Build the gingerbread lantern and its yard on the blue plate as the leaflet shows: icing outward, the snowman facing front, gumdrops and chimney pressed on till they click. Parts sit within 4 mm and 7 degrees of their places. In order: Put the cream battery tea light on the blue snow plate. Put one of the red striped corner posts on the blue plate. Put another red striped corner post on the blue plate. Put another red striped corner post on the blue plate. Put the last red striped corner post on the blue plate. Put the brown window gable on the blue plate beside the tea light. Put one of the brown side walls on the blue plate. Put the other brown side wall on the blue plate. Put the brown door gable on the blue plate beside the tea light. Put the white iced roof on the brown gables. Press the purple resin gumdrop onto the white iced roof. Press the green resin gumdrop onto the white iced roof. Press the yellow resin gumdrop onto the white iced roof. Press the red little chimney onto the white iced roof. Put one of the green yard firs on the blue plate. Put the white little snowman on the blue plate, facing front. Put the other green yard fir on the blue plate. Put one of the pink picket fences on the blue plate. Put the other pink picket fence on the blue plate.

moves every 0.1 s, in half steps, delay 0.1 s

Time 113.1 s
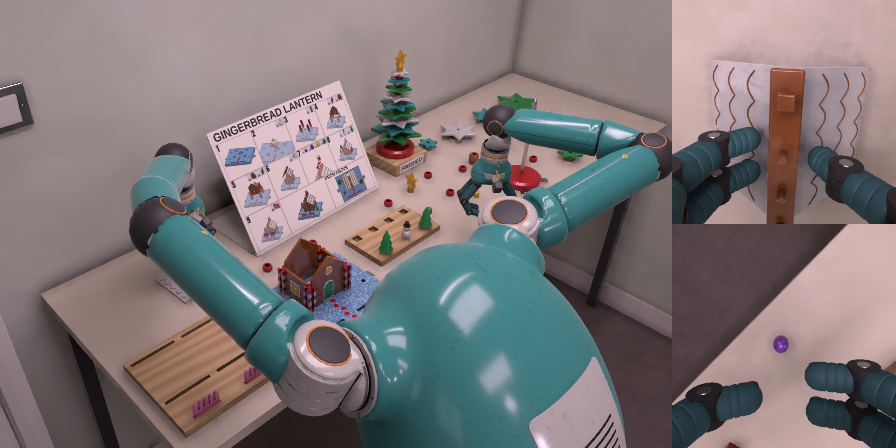C535 R586715562500600500400500496024t500479630i512520630m488520630e648654520 L422719526503600503432504427030t500524646i512477647m488477646e433647452

Lt500496500i500504500m500504500
Lt500495500i500505500
Lt500495500i500505500m500504500
Lt500495500i500505500m500505500
Lt500495500i500505500
Lt500495500i500505500m500504500
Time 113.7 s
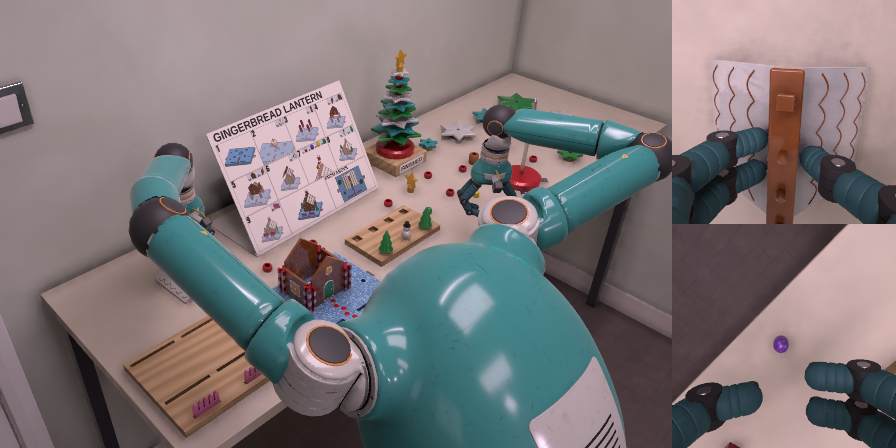C535 R586715562500600500400500496024t500479630i512520630m488520630e648654520 L422719526503600503432504427018t500518646i512483647m488483646e433647452

Lt500499500i500501500m500505500
Lt500493497i500506497m500505498
Lt500485493i500512495m500511496
Lt500478489i500517493m500515493
hold
Lm500515493
Lm500515494
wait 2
L500474500
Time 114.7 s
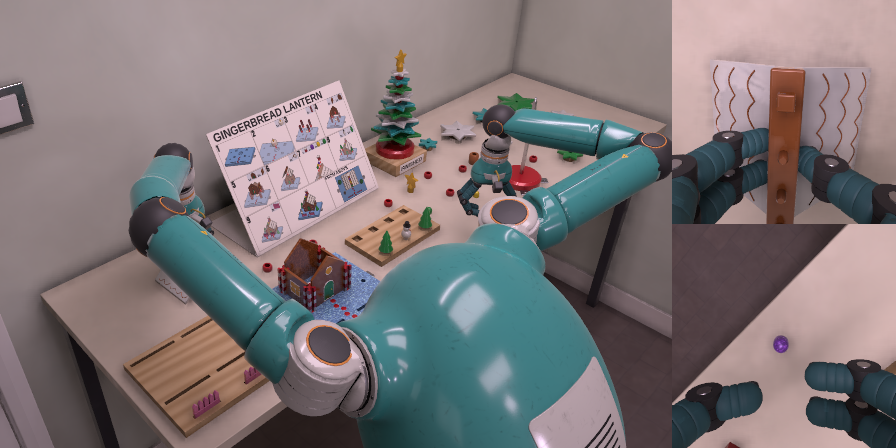C535 R586715562500600500400500496024t500479630i512520630m488520630e648654520 L422719526503600503432504427012t500515645i512485646m488485646e433647452

L502444500500498500500
L502416500
L502402498500502500500
L510396498500514500500
L522400496500528500500
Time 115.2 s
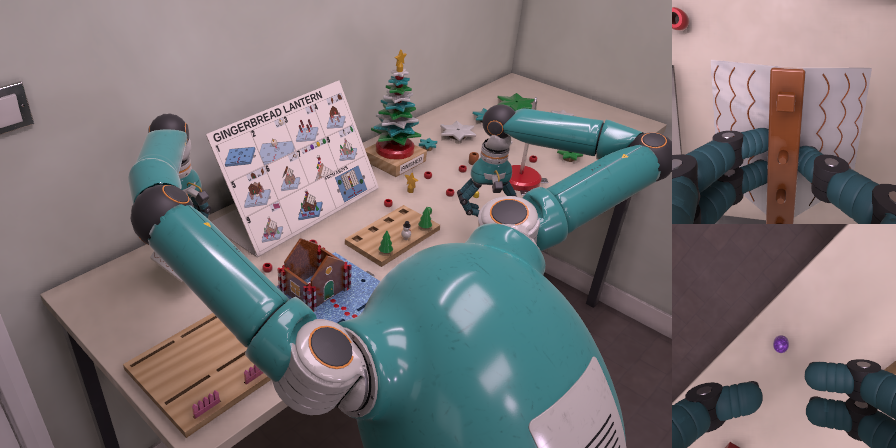C535 R586715562500600500400500496024t500479630i512520630m488520630e648654520 L423698526503600503430504429012t500515645i512485646m488485646e436639451

L533424493498544500500
L539450492498554500500
L543474491498560500500
L545486489500562500500
L545490489500562500500e500486490
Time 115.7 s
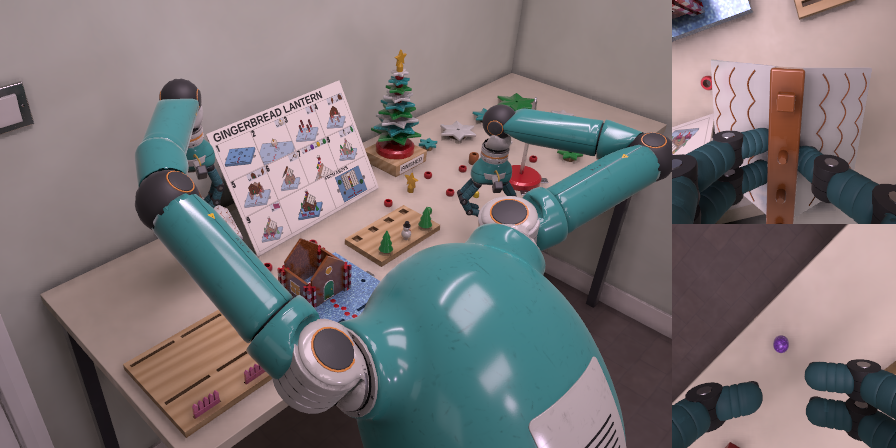C535 R586715562500600500400500496024t500479630i512520630m488520630e648654520 L433686524504600501404504471012t500515645i512485646m488485646e438633449

L545490491500562500500e503486493
L545492493500562500500
L545492491498562500500
L543492489498560500500
L545492491500560500500
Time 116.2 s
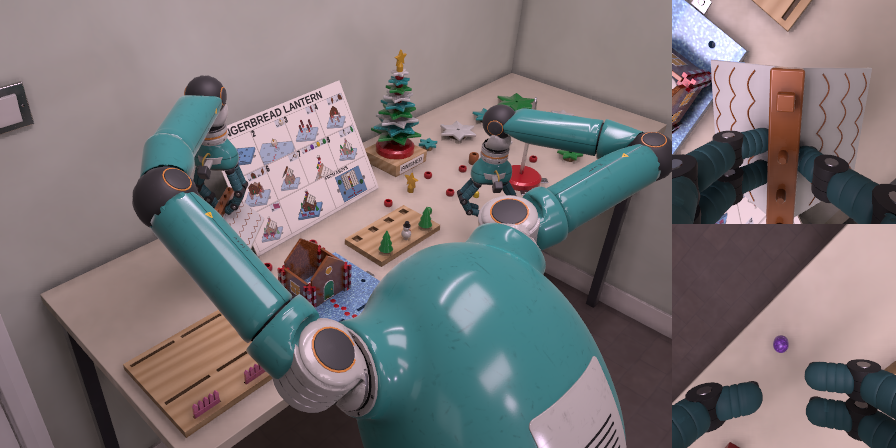C535 R586715562500600500400500496024t500479630i512520630m488520630e648654520 L444683521504600499403504522012t500515645i512485646m488485646e438631448

L545492491500562500500
L545492491500562500500
L545492491498560500500
L545492489498560500500
L545492491500560500500
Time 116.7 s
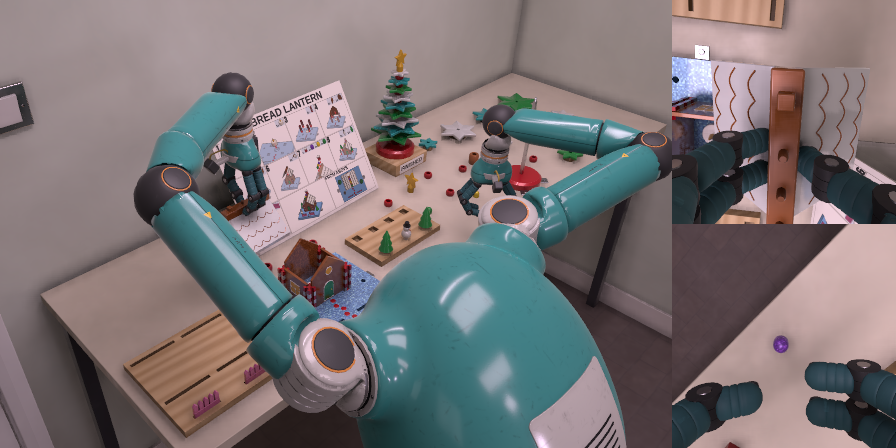C535 R586715562500600500400500496024t500479630i512520630m488520630e648654520 L456681519503600497430504572012t500515645i512485646m488485646e439631448

L545492491500562498500e509494504
L545492491498562498500
L545492491500562500500
L545490489500560500500
L543492489500560500500
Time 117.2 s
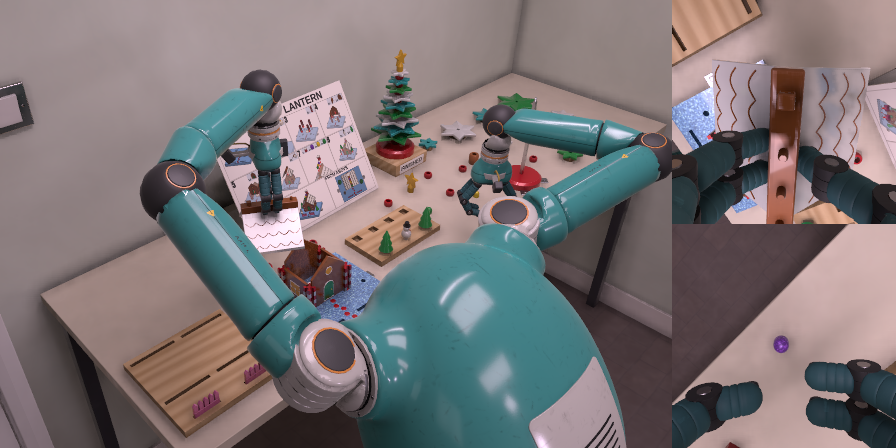C535 R586715562500600500400500496024t500479630i512520630m488520630e648654520 L469679516501600496486504599012t500515645i512485646m488485646e441630450

L545492491500560500500
L545492491500562500500
L545492491500562500500
L545496489498562500500
L545510491498560500500e511502512
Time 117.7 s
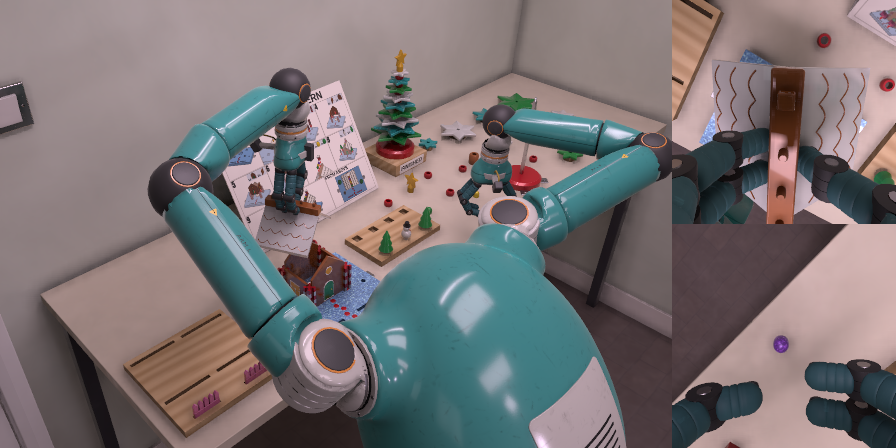C535 R586715562500600500400500496024t500479630i512520630m488520630e648654520 L481677513499600496542504591012t500515645i512485646m488485646e444630453

L543526491500558500500
L533548493500546500500
L521566494500530500500
L510566498500516500500
L504554499
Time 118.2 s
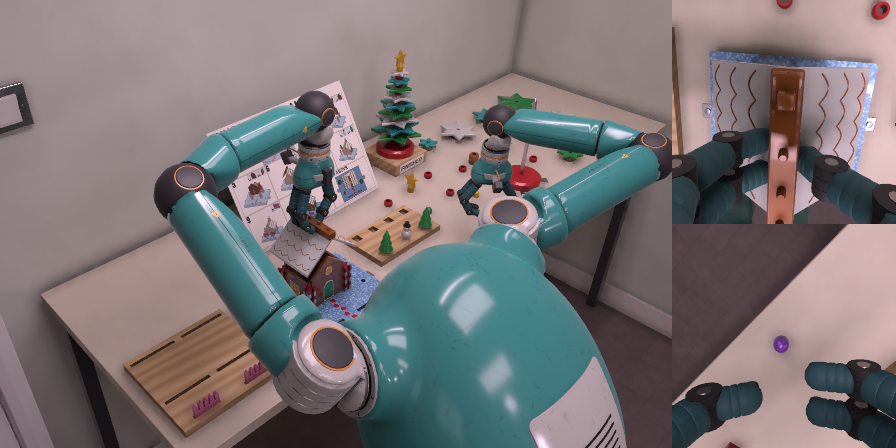C535 R586715562500600500400500496024t500479630i512520630m488520630e648654520 L488690512497600497572504570012t500515645i512485646m488485646e443636456

L500530500
L500510500
hold
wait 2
L502502498
L504506497498500502500
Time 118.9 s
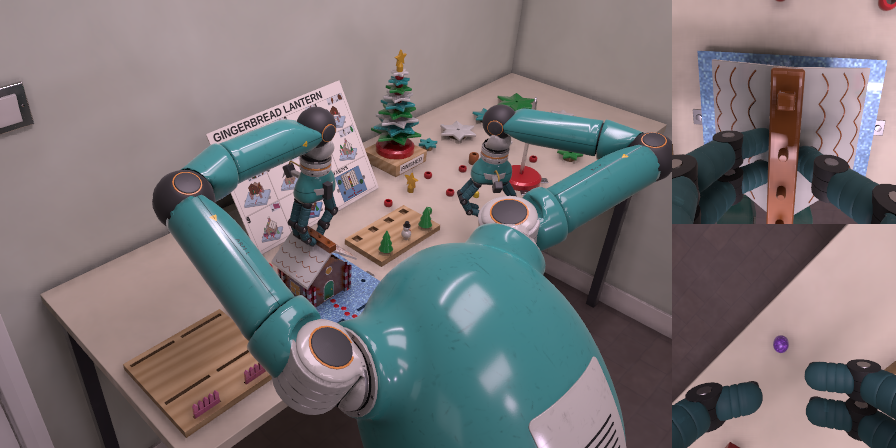C535 R586715562500600500400500496024t500479630i512520630m488520630e648654520 L489694511497600497572504569012t500515645i512485646m488485646e442638457

L504508499
L502508500
L500510500
L500510500
L500508500
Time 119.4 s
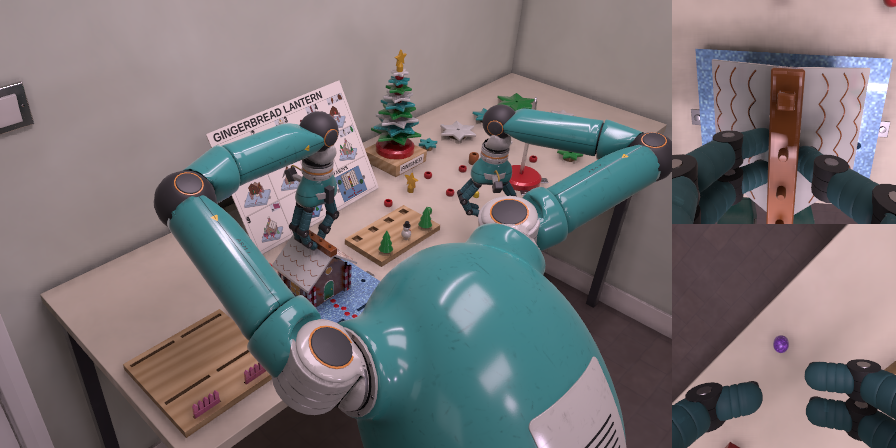C535 R586715562500600500400500496024t500479630i512520630m488520630e648654520 L489697511496600496572506569012t500515645i512485646m488485646e442639458

L500508500
L500510500t500481491m500516493
L500510500
L500498500
hold
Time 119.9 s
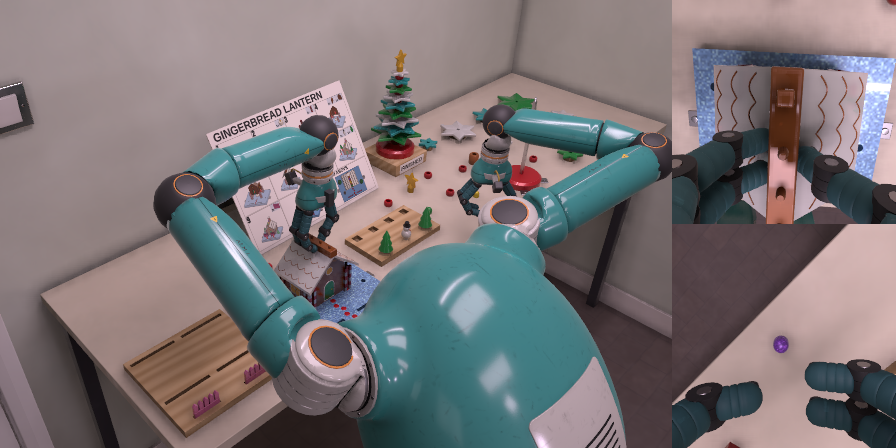C535 R586715562500600500400500496024t500479630i512520630m488520630e648654520 L489698511496600496572506569012t500515645i512485646m488485646e442640458

hold
hold
hold
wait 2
L500502500503500504500
L500502500505500505500
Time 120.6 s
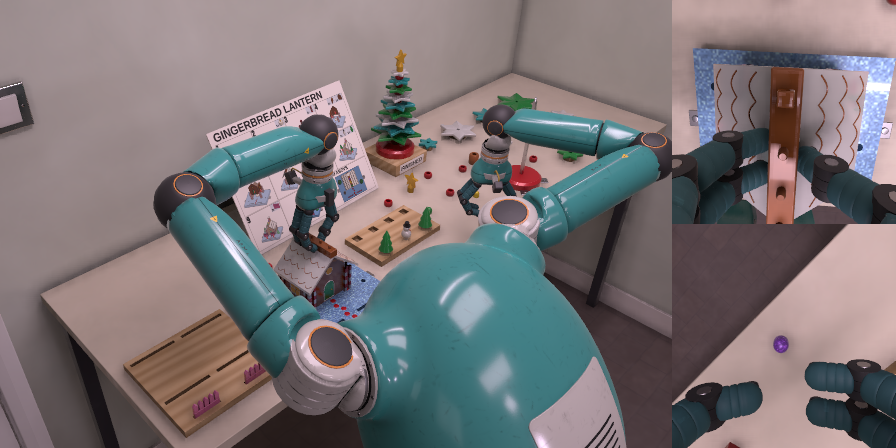C535 R586715562500600500400500496024t500479630i512520630m488520630e648654520 L489698511496600496572506569012t500515645i512485646m488485646e442640458

L502504500505500505500
L502504500505500503500
L500504500
L500500500498500498500
hold
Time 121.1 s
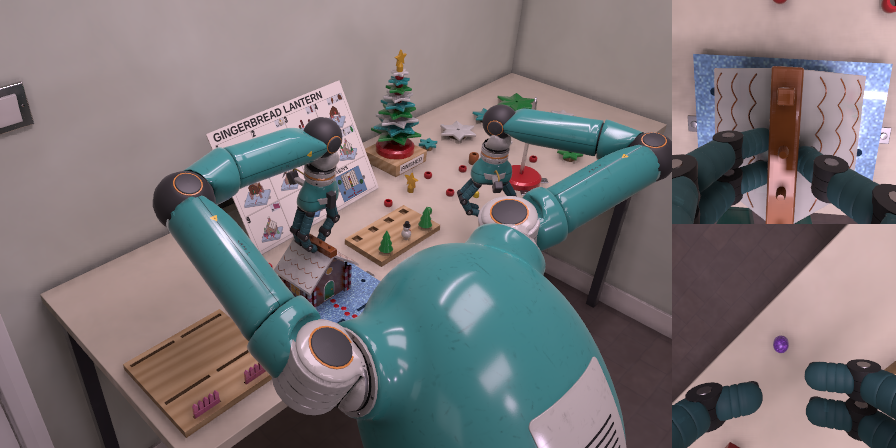C535 R586715562500600500400500496024t500479630i512520630m488520630e648654520 L489698511494600499572505569012t500515645i512485647m488485646e442639457

hold
hold
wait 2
L498496500
L498492500503500504500
L500492502506500507500
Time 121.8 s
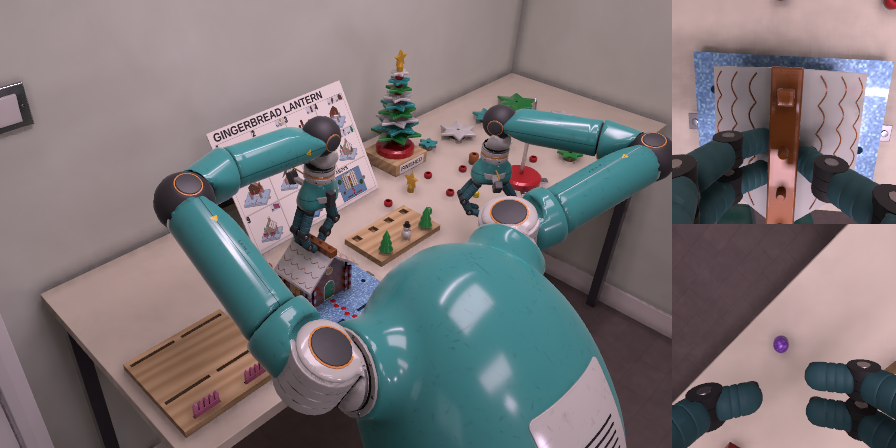C535 R586715562500600500400500496024t500479630i512520630m488520630e648654520 L489698511494600498572505569012t500515645i512485647m488485646e442639457

L500492502508500509500
hold
hold
hold
hold
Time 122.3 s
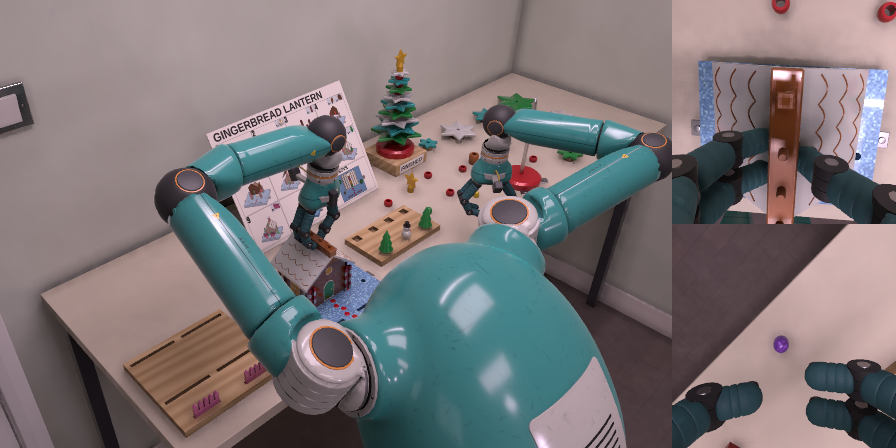C535 R586715562500600500400500496024t500479630i512520630m488520630e648654520 L489697512490599502572506570012t500515645i512485647m488485646e443637457

L500498500498500498500
L500498500495500495500i500517493
L498500502494500493500
L498500502494500493500
hold
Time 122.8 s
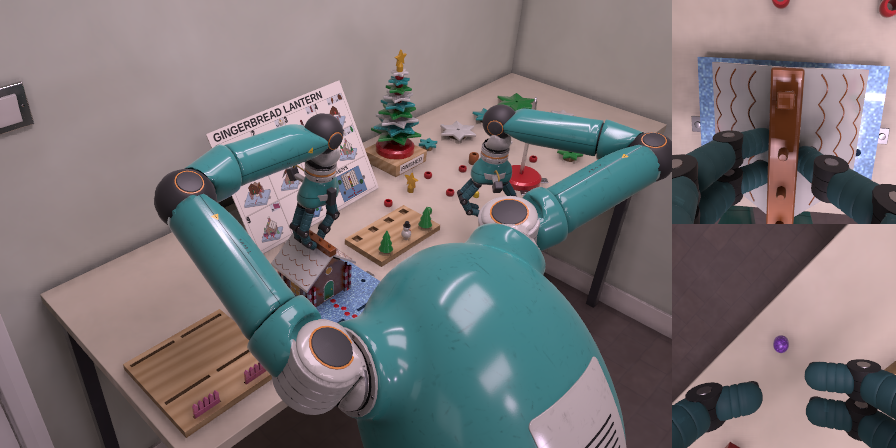C535 R586715562500600500400500496024t500479630i512520630m488520630e648654520 L489697512493600499572505569012t500515645i512485646m488485646e442638458

hold
hold
L500502500
L500506500
L500508498500498500500
L500508498
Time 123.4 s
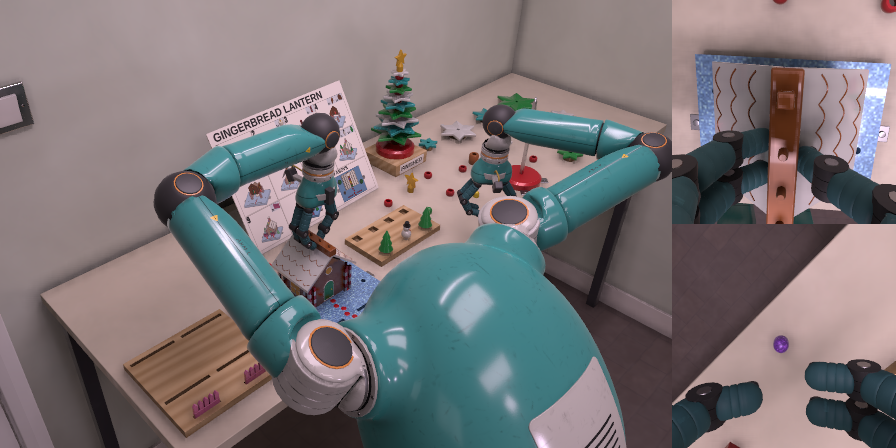C535 R586715562500600500400500496024t500479630i512520630m488520630e648654520 L489697512494600498572505569012t500515645i512485646m488485646e442639458

L500506500
L500506500
L500504500
hold
hold
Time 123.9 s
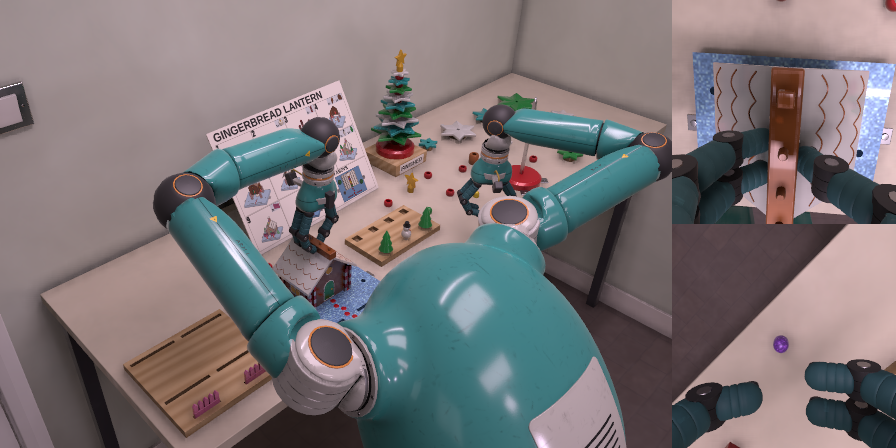C535 R586715562500600500400500496024t500479630i512520630m488520630e648654520 L489699511495600498571505570012t500515645i512485647m488485646e442640458

R502526502500506500500 Lt500490496i500509496m500508497
R505550503500510500500 Lt500501500i500501500m500501500
R505556503500508500500 L500496500t500501500i500499500m500499500
R502550502500504500500 L500490500t500502500i500497500m500497500
R500532500500502500500 L500470500t500503500i500496500m500496500
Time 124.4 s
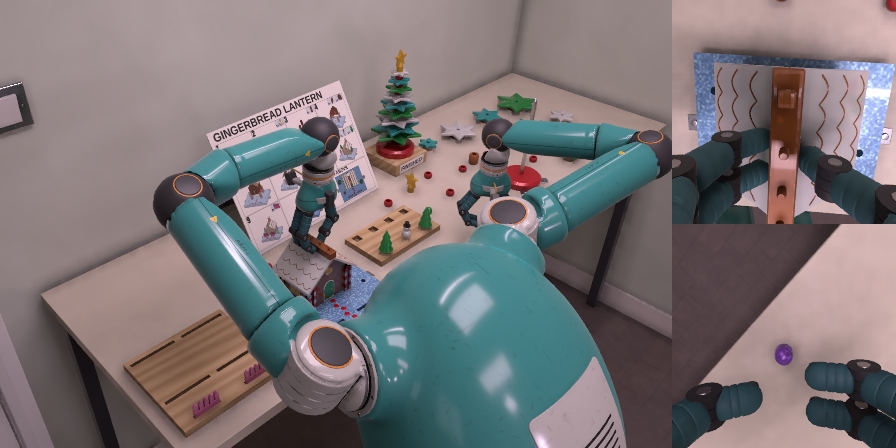C535 R587726562500600499400500502024t500479630i512520630m488520630e647653521 L489698511494600498571505570017t500517645i512483647m488483646e442639458

L497452496t500500501i500501500m500501501
L480450473t500497499i500504499m500502500
L458460447t500491497i500508497m500507498
L440476427500500498500t500499500i500501500m500501500
L434490418t500502501i500498501e439496411
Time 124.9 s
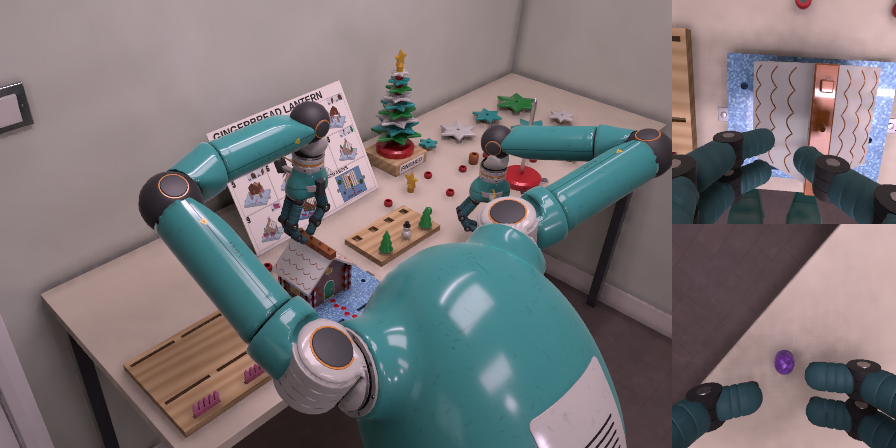C535 R587727562500600500400500502024t500479630i512520630m488520630e647653521 L481688502495600499571505570009t500513644i512487645m488486645e435635447

L434496416500500498500e443500403
L434496416500500498500e449506400
L432498416500500498500e454512397
L431496414500500498500
L431496414
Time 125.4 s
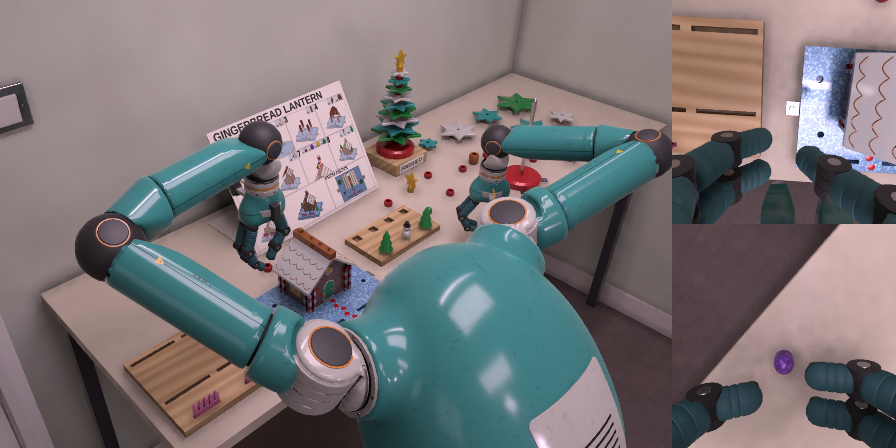C535 R587727562500600500400500502024t500479630i512520630m488520630e647653521 L463687479497600500571503570015t500516645i512484647m488484647e422637419

L432498416500500498500
L432498416
L434496416500500498500e499518386
Re502506500 L434496416e509516386
L432498416500500498500e518520388
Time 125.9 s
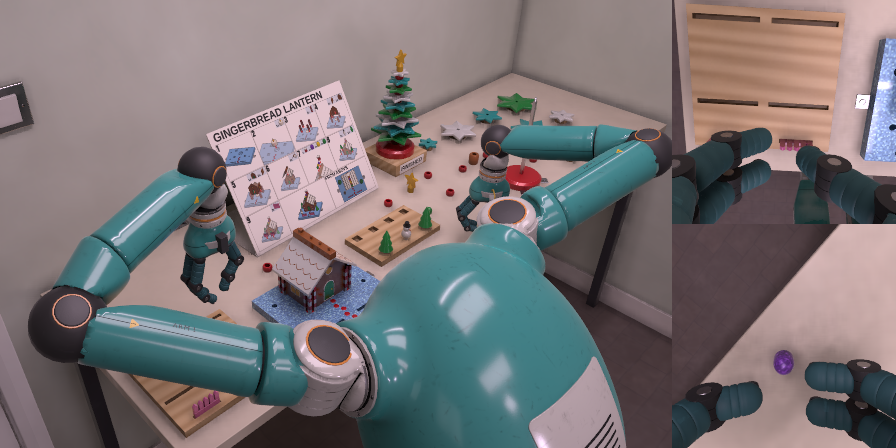C535 R587727562500600500400500502024t500479630i512520630m488520630e647653521 L447686458498600500571501570015t500516645i512484647m488484647e419642394

L432498416
L434496420
L445498434500500500500
L459498451
L478498474
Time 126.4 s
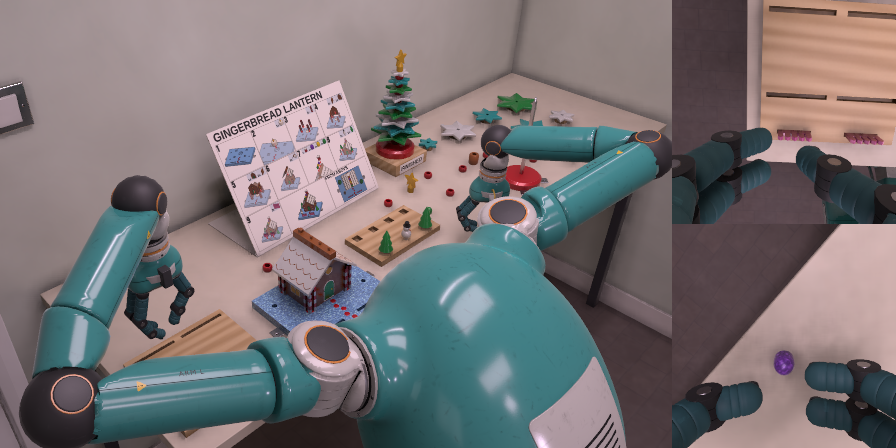C535 R587727562500600500400500502024t500479630i512520630m488520630e647653521 L430685437500600501571500570015t500516645i512484647m488484647e427648365

hold
L500500500
hold
R500502500
R501514496
R503528493
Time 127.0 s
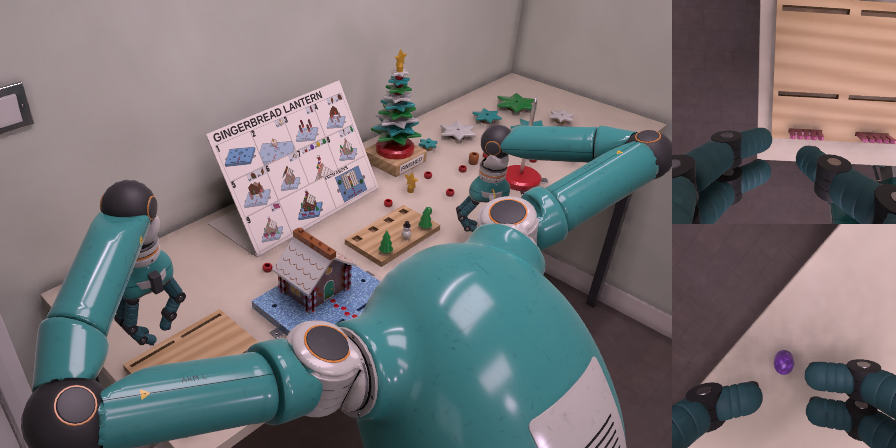C535 R587728562500600500400500502024t500479630i512520630m488520630e647653521 L429685436499600500571500570015t500516645i512484647m488484647e427648364

R501534496
R500530498
R500518500
R500506500
hold
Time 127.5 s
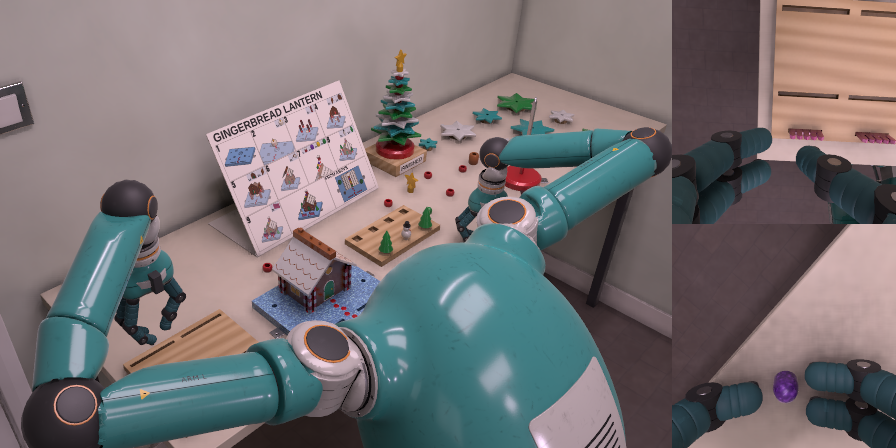C535 R587734561500600500400500502024t500479630i512520630m488520630e646653522 L429685436499600500571500570015t500516645i512484647m488484647e427648364

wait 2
R500502500
hold
R500502500
R500502500t500505500i500496501m500495501
hold
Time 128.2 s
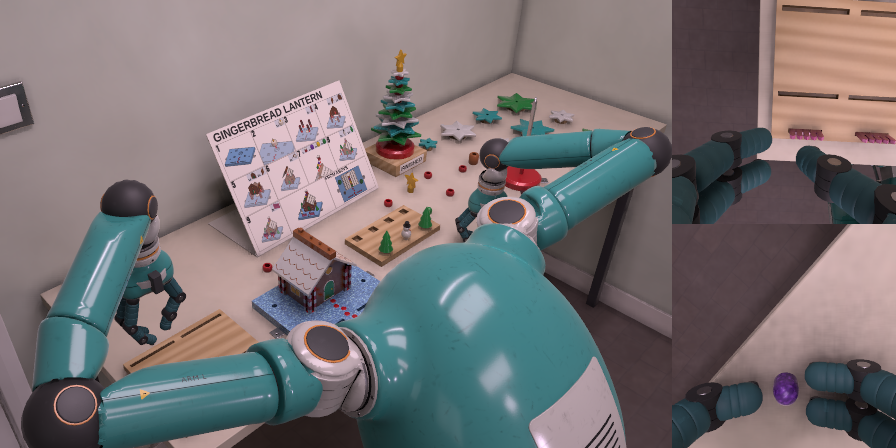C535 R587735561500600500400500502022t500480630i512519630m488519631e646653522 L429685436499600500571500570015t500516645i512484647m488484647e427648364

Rt500505500i500495500m500495500
Rt500503500i500495500m500494500
Rt500503500i500495500m500494500
Rt500503500i500495500m500495500
Rt500503500i500495500m500494500
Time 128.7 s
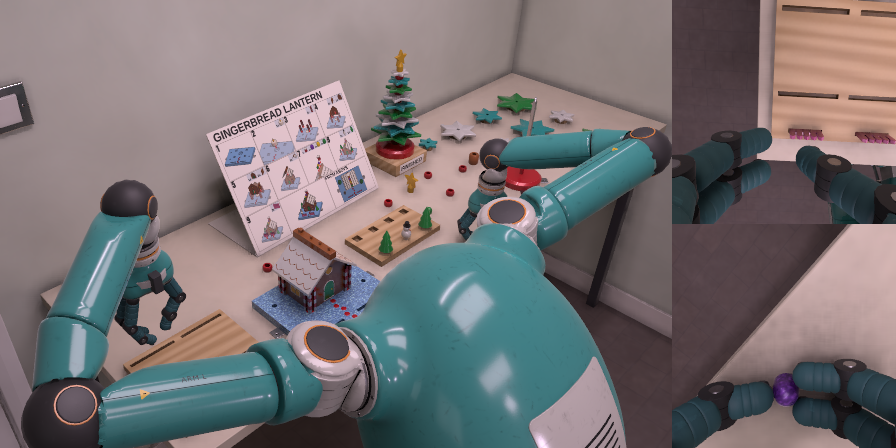C535 R587735561500600500400500502008t500486630i512512631m488511631e646653522 L429685436499600500571500570015t500516645i512484647m488484647e427648364

Rt500501500i500495500m500494500
R500502500t500499499i500495499m500500499
Rt500501499i500499499m500498498
Rt500504498i500498498m500497498
Rm500496498
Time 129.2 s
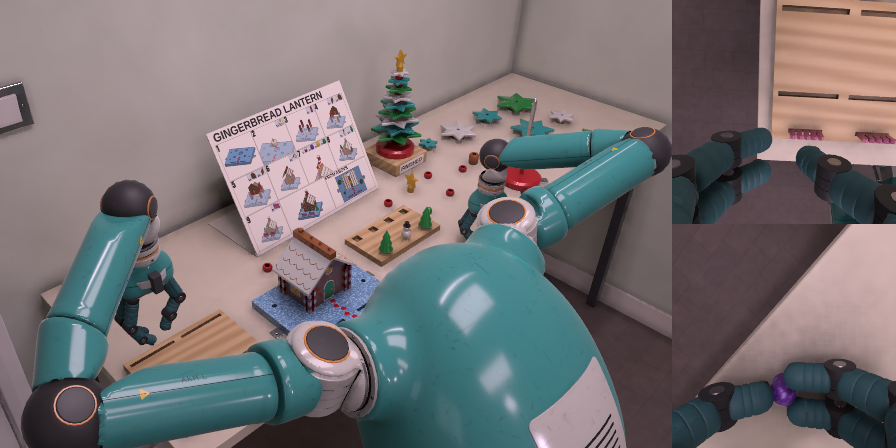C535 R587735561500600500400500502006t500486630i512508631m488509631e646653523 L429685436499600500571500570015t500516645i512484647m488484647e427648364

R500502500
Rt500504498
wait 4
R500484500
R500464500
R500442500t500503499m500497499
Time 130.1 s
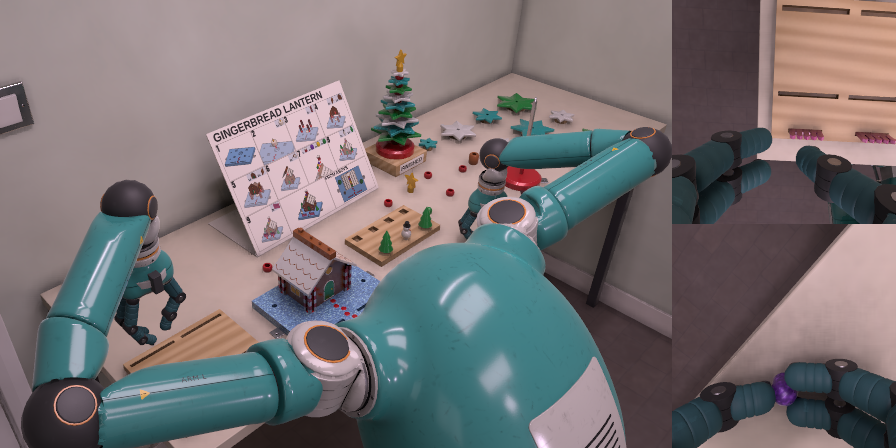C535 R587734561500600500400500502005t500487629i512509631m488509631e646653522 L429685436499600500571500570015t500516645i512484647m488484647e427648364

R500428500
R500422500e509504486
R500424500t500503498m500497498e507508493
R502438500e504506497
R500456500
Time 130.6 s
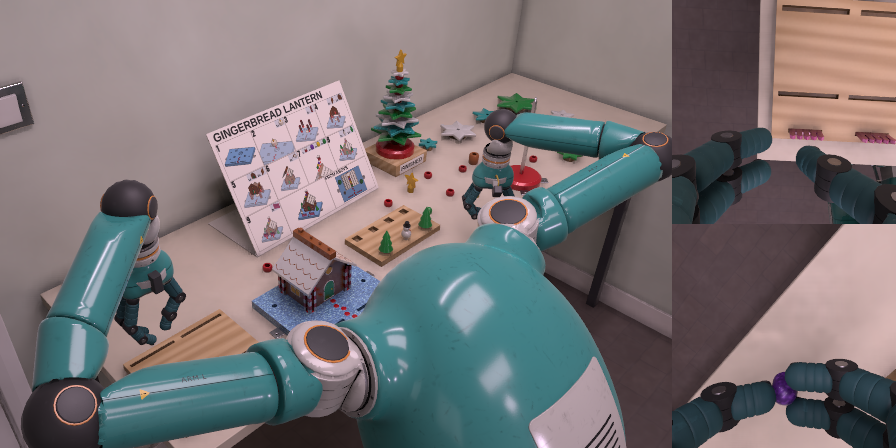C535 R587714561500600500400500502005t500487629i512509631m488508631e649653518 L429685436499600500571500570015t500516645i512484647m488484647e427648364

R500478502
R500494500
R500500500
hold
B500501501
B503505509
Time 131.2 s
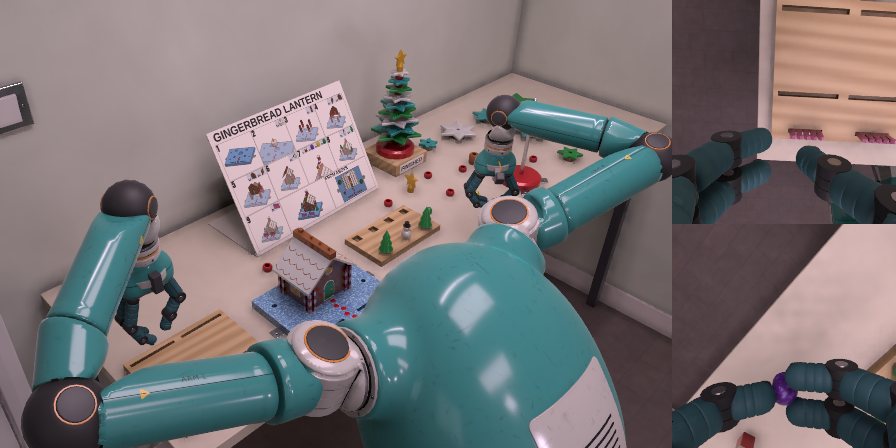C535 R588709561500600500400500502005t500487629i512509631m488508631e648653519 L429685436499600500571500570015t500516645i512484647m488484647e427648364

B507513522
B510521536
B512526543
B512526542
B510521534
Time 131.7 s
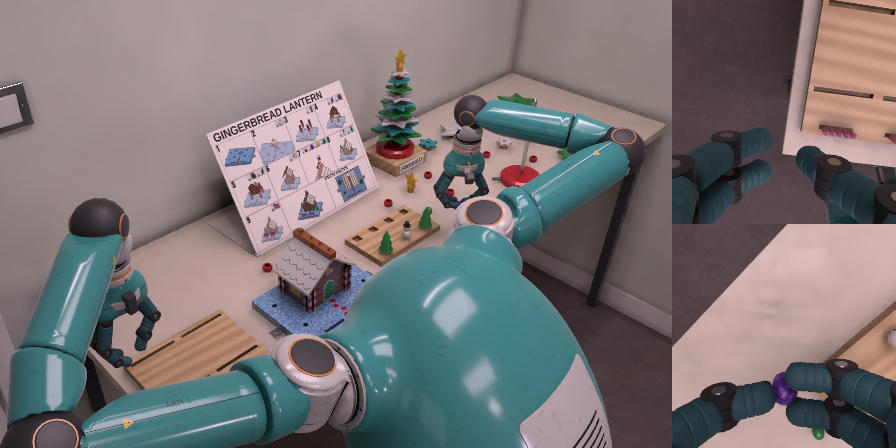C535 R563709561500600499400500491005t500487629i512509631m488508631e625653526 L419685418499600500563500577015t500516645i512484647m488484647e425648345

B505512520
hold
hold
hold
hold
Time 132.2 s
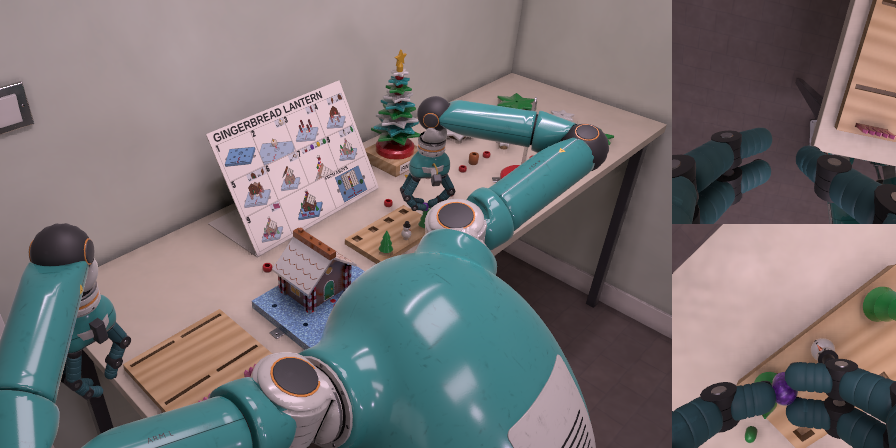C535 R552710559500600499401500486005t500487629i512509631m488508631e619653527 L415685410499600500559500581015t500516645i512484647m488484647e425648340

hold
hold
hold
R478494484500494500500
R454486467500488500500
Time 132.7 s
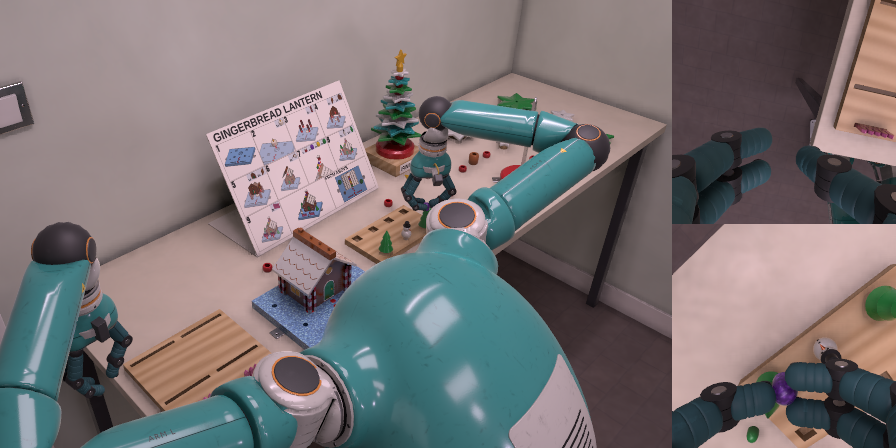C535 R552709559500600499401500486005t500487629i512509631m488508631e618653528 L415685410499600500559500580015t500516645i512484647m488484647e425648340

R433478453500482500500
R419474445500478500500
R414472440500476500500
R414472438498474500500
R413472436498474500500
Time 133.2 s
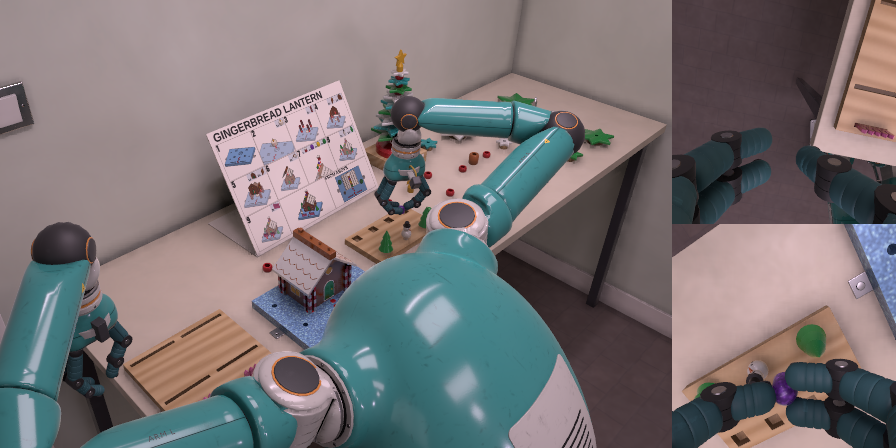C535 R532703546500600500405500468005t500487629i512509631m488508631e603651543 L415685410499600500559500581015t500516645i512484647m488484647e425648340

R412472439500476500500
R412472439500476500500
R414472438498476500500
R414472440498476500500e379482535
R412470439500476500500e374476524
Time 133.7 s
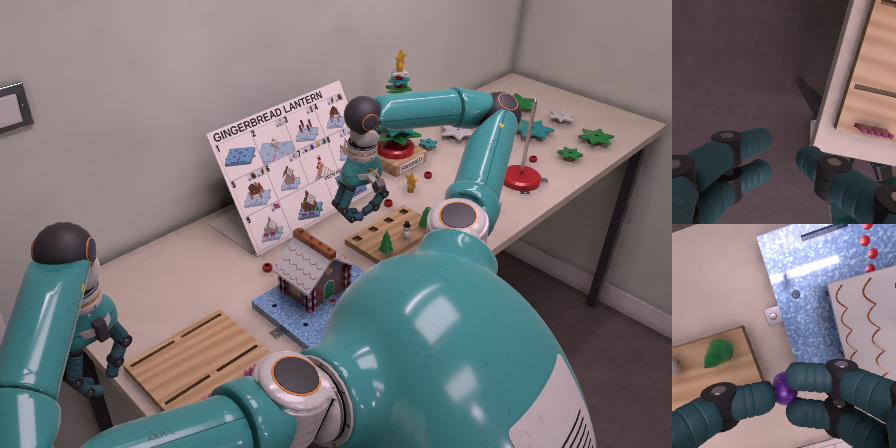C535 R508695529501600500415501447005t500487629i512509631m488508631e572648558 L415685410499600500559500581015t500516645i512484647m488484647e425648340

R414470438500476500500e374478512
R421478443498478500500e386484501
R441500459498482500500
R467522476500490502500
R488520490500496502500
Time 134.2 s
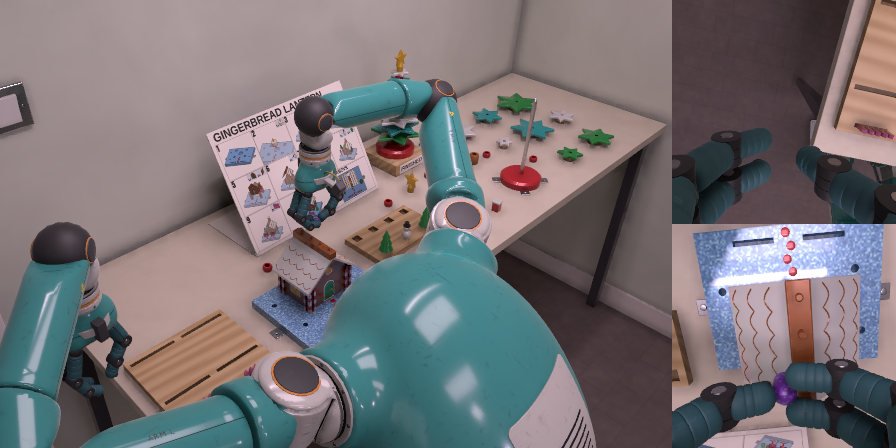C535 R489691516502600500427501432005t500487629i512509631m488508631e547645559 L415685410499600500559500581015t500516645i512484647m488484647e425648340

R498508498
hold
hold
R500500500
R500504498
R500508498
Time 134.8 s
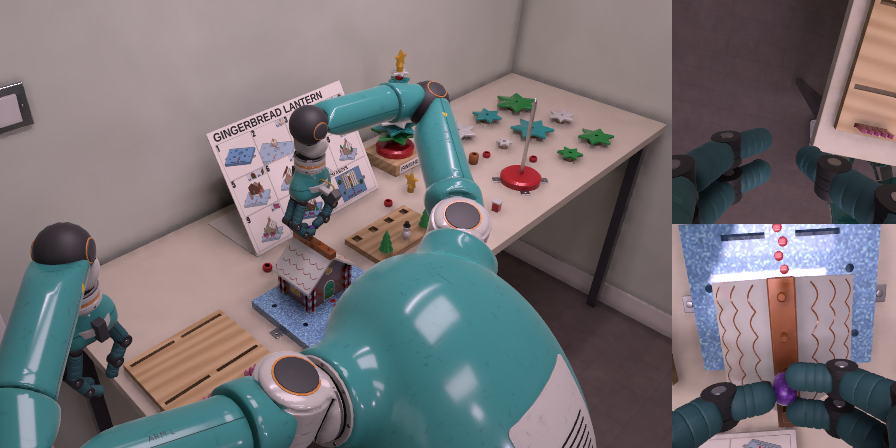C535 R488693515501600501428501431005t500487629i512509631m488508631e546645559 L415685410499600500559500581015t500516645i512484647m488484647e425648340

R502510498
R502512500
R500512500
R500512500
R500512500
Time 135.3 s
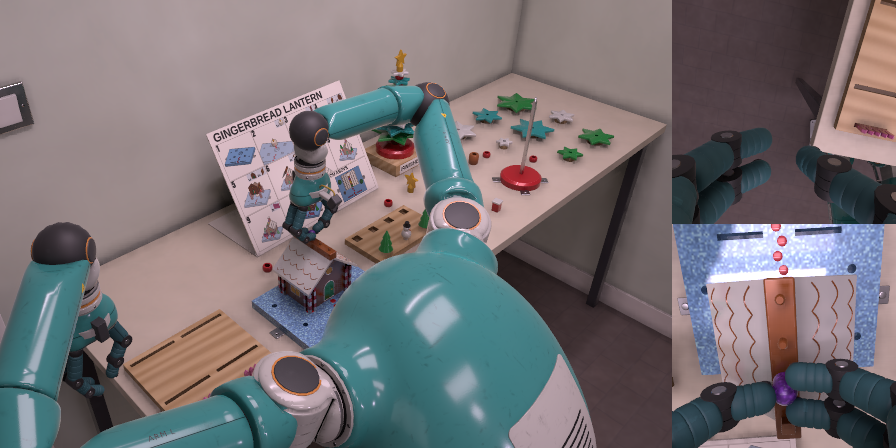C535 R488696514501600501428501431005t500487629i512509631m488508631e546646559 L415685410499600500559500581015t500516645i512484647m488484647e425648340

R500510500
R500508500
R500500500
hold
hold
hold
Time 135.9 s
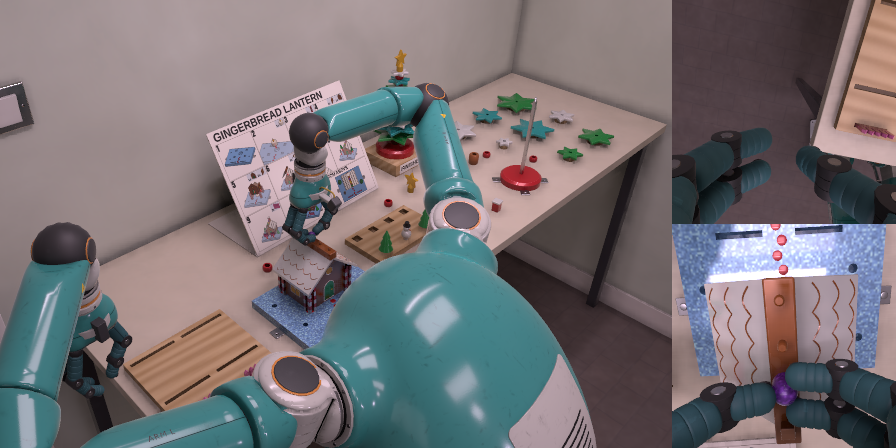C535 R488697514501600501428501431005t500487629i512509631m488508630e546647559 L415685410499600500559500581015t500516645i512484647m488484647e425648340

hold
hold
R498500502m500497499
R497500505
R495500507
R495500505
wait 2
